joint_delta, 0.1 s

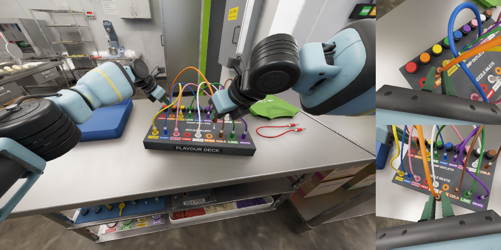R joints 142 37 -93 112 83 -72 53, 552 -91 1062, 53 24 -82, 42 -91 1, 14. L joints 125 11 -85 35 107 -66 -34, 764 91 992, 34 -48 -81, -82 -57 0, 14. Torso joints 366. Base. Head 0 37. Camera 216 0 1281, 80 0 -60, 0 -100 0

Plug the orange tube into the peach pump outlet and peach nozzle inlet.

R500500500498500499499486 L498495500494498502499486 E499500
